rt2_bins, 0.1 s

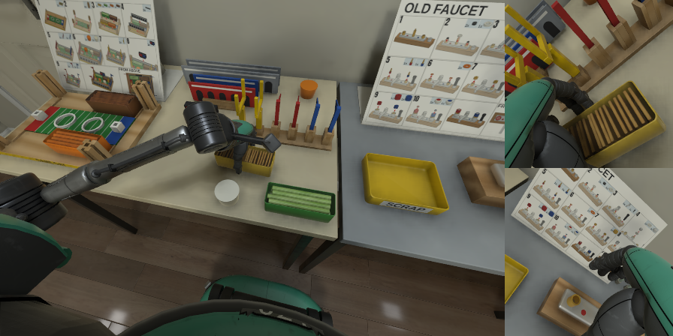R 402 -412 285, 0 0 -100, 100 2 0, 96, tips 15 -12 123, 21 106 124, 4 106 125, -13 107 122, -28 104 102. L 445 122 37, -1 -1 -100, -100 7 1, 74, tips 15 -2 125, 24 -91 125, 6 -91 125, -10 -40 66, -21 -39 60. Base. Head 13 48. Camera 139 18 460, 53 15 -83, 22 -97 -3

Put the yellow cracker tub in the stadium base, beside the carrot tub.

0 128 128 128 128 128 128 0 128 128 128 128 128 128 128 128 128 128 128 128 128 128 128 128 128 128 128 128 128 57 128 128 128 128 128 128 128 128 128 128 128 128 128 128 128 128 128 128 128 128
